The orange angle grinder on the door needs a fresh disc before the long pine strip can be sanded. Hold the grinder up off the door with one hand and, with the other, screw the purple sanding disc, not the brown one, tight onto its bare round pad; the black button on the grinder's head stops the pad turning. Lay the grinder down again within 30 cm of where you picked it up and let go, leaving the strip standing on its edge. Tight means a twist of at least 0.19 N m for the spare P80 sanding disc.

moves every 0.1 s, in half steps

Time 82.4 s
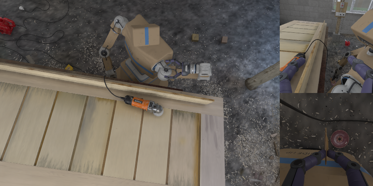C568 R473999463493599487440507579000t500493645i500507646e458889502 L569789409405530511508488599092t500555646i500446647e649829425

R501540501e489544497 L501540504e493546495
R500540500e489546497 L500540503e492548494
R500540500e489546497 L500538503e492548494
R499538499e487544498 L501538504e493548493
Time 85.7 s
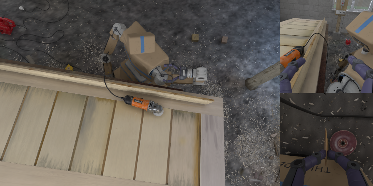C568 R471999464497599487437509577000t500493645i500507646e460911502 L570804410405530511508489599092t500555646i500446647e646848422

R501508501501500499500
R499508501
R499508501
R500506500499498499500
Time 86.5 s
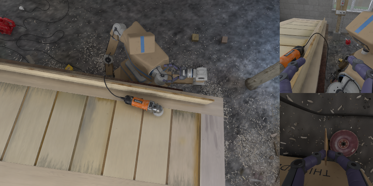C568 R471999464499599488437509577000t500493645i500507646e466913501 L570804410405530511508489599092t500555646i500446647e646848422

R500502500
R500504500
hold
R499502501
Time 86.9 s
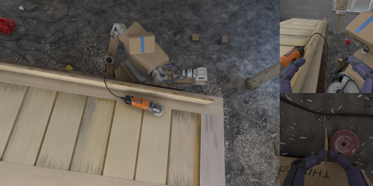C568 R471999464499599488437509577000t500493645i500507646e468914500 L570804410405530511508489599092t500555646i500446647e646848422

R500502500
R501504501
R501498501
hold
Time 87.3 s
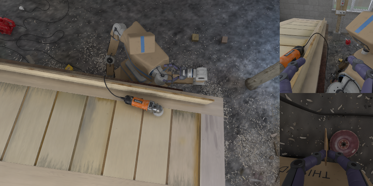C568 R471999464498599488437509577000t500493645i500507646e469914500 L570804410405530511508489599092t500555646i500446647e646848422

hold
hold
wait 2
R503494500
R501492501
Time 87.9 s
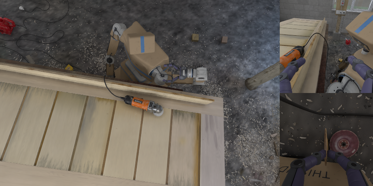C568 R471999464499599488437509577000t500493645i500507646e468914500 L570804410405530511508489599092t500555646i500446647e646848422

R495494507
R490496512
R483496520e472502523
R475498529
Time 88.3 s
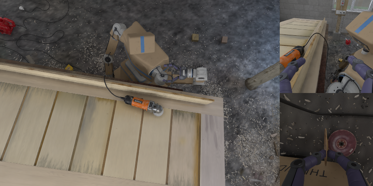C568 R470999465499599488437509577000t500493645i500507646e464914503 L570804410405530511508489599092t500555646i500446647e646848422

R473498533
R474498531
R476498533
R473498533
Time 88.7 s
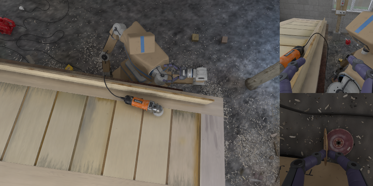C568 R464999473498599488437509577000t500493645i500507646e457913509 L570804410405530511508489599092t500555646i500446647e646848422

R473496533
R474498531500502500500
R475498529500506500500
R476498524500512500500
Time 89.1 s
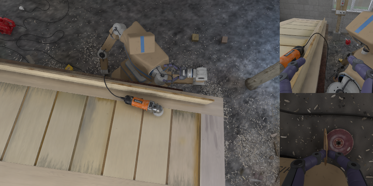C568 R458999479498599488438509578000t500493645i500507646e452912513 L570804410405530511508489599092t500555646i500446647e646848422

R475498520500520500500
R478498517500526500500
R479498519500526500500
R481498517500526500500
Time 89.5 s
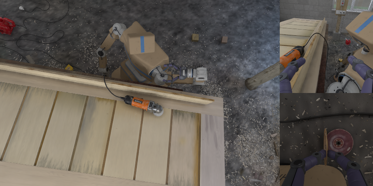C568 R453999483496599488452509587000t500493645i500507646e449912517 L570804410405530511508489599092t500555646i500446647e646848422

R481498517501526501500
R482498519503528500500
R483498520501528499500
R480498523500528500500
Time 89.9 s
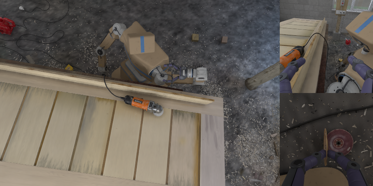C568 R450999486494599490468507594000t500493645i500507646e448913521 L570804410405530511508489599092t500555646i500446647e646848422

R485496522501526501500
R485498522501526501500
R489498518500522500500
R492498515500516500500
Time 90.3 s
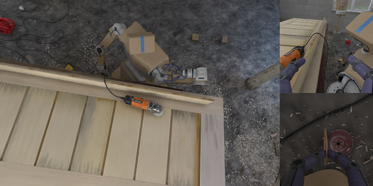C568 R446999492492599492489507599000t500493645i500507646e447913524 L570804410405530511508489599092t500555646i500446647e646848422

R498498507500508500500t500520489i500468479
R500498503
hold
hold
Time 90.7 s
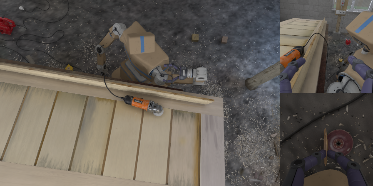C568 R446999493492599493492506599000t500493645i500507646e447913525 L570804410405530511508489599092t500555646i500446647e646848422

hold
R497498503500504500500
R494498508501510501500
R492498518501518501500
R493496522500524500500
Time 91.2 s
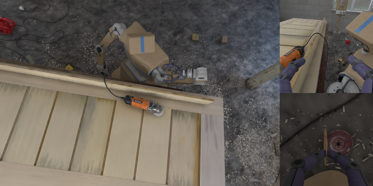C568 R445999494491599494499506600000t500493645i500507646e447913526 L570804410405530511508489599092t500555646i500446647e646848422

R492498527500528500500
R495498524500526500500
R494498527501526499500
R494498527501526499500
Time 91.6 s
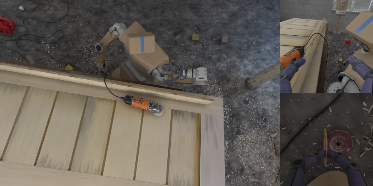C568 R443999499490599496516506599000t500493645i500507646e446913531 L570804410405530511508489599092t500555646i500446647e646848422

R494498527500528500500
R496498525501526501500
R499498525500526500500
R500498527501526499500
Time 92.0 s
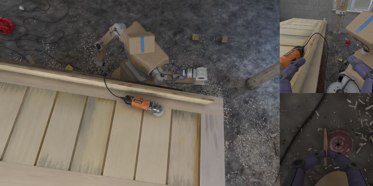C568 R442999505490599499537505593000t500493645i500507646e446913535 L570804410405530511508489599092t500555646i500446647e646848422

R502498526501528499500
R502498526500528500500
R504498529500526500500
R506498527500526500500
